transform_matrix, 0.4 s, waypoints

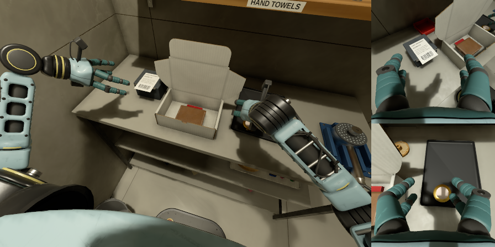R 523 -103 96, 70 -2 -71, -4 -100 -1, 69, tips 19 -42 131, 19 43 131, -19 43 131, -19 -42 131. L 473 369 180, 65 -50 -57, -61 -79 0, 112, tips 19 66 131, 19 -66 131, -19 -66 131, -19 66 131. Base. Head 16 54. Camera 123 21 505, 56 16 -81, 27 -96 0
right matrix: 0.713 -0.038 0.700 0.523 -0.033 -0.999 -0.021 -0.103 0.701 -0.008 -0.714 0.096; gripper: 0.069; thumb: 0.019 -0.042 0.131; index: 0.019 0.043 0.131; middle: -0.019 0.043 0.131; ring: -0.019 -0.042 0.131
left matrix: 0.450 -0.614 0.648 0.473 -0.355 -0.789 -0.502 0.369 0.820 -0.004 -0.573 0.180; gripper: 0.112; thumb: 0.019 0.066 0.131; index: 0.019 -0.066 0.131; middle: -0.019 -0.066 0.131; ring: -0.019 0.066 0.131
base: 0.000 0.000 0.000
head: 0.277 0.942

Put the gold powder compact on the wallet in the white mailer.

right matrix: 0.705 -0.038 0.708 0.536 -0.023 -0.999 -0.031 -0.134 0.709 0.006 -0.706 0.045; ring: -0.019 -0.043 0.131
left matrix: 0.450 -0.614 0.648 0.473 -0.355 -0.789 -0.501 0.368 0.819 -0.004 -0.573 0.180
